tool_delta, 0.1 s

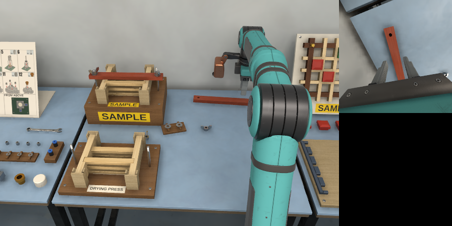R 287 727 1056, 0 100 0, -13 0 -99, 43. Camera 802, -1 63 78, 100 2 0

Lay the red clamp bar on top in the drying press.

R458500530500500500500
